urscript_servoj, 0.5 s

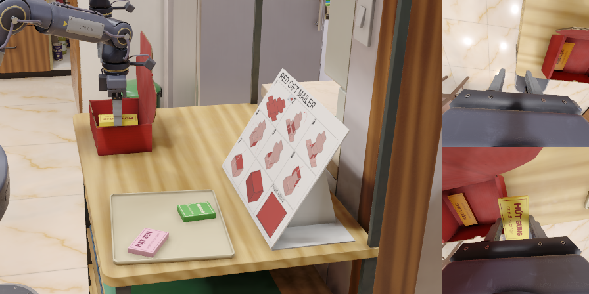R joints -32 31 -9 87 -15 72 35, 467 -68 116, 0 0 -100, -9 -100 0, 55. L joints -11 17 -13 81 -16 81 2, 469 293 174, 0 0 -100, 3 -100 0, 44. Torso joints 385. Base. Camera 257 -1865 816, 24 88 -40, 97 -25 3
servoj([-0.5618, 0.5425, -0.1595, 1.5127, -0.2545, 1.2483, 0.6106]) # right
rq_move(128) # right
servoj([-0.1889, 0.3026, -0.2354, 1.4212, -0.2848, 1.4189, 0.0363]) # left
rq_move(153) # left
set_torso([0.385])
set_base([0.000, 0.000, 0.0000])

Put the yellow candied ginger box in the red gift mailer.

servoj([-0.6302, 0.7658, -0.1374, 1.4079, -0.2211, 1.1571, 0.6333]) # right
rq_move(151) # right
servoj([-0.1883, 0.3023, -0.2354, 1.4227, -0.2839, 1.4177, 0.0357]) # left
set_base([0.000, 0.000, 0.0002])
